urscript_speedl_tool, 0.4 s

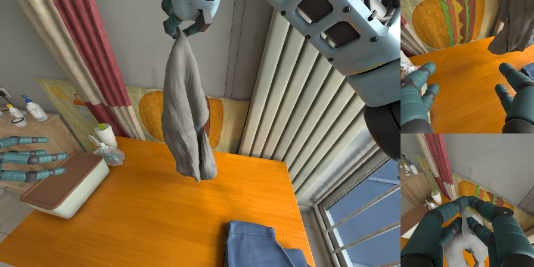R -48 29 419, -41 46 78, 89 0 46, 0, tips 19 -3 131, 19 6 132, -19 4 131, -19 -12 132. L -372 277 248, 44 57 69, 85 0 -53, 90, tips 19 53 131, 19 -53 131, -19 -53 131, -19 53 131. Base. Head 8 40. Camera 748, 0 64 77, 100 0 0

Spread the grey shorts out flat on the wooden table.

speedl(in_tool([0.000, 0.000, 0.000, 0.00, 0.00, 0.00]), a=5) # right
rq_move(255) # right
set_thumb([0.000, 0.000, 0.000]) # right
set_index([0.000, 0.000, 0.000]) # right
set_middle([0.000, 0.000, 0.000]) # right
set_ring([0.000, 0.000, 0.000]) # right
speedl(in_tool([0.000, 0.000, 0.000, 0.00, 0.00, 0.00]), a=5) # left
rq_move(49) # left
set_thumb([0.000, 0.000, 0.000]) # left
set_index([0.000, 0.000, 0.000]) # left
set_middle([0.000, 0.000, 0.000]) # left
set_ring([0.000, 0.000, 0.000]) # left
set_base([0.000, 0.000, 0.000])
set_head([0.00, 0.00])
